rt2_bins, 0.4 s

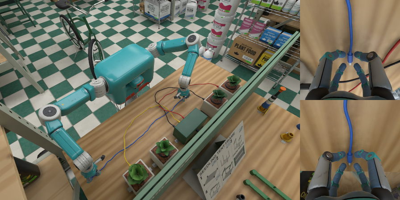R 391 -615 852, -2 -15 -99, 67 -74 10, 32, tips 0 -23 123, 23 0 123, 0 23 123, -23 0 123. L 440 195 853, 1 15 -99, -75 -65 -11, 32, tips 0 23 123, 23 0 123, 0 -23 123, -23 0 123. Base. Camera 770 -479 1791, -43 41 -80, 72 69 -3

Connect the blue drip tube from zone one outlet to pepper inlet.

0 128 128 115 128 128 128 189 128 128 128 128 128 128 128 128 128 128 128 128 128 128 115 128 128 128 190 128 128 128 128 128 128 128 128 128 128 128 128 128 128 128
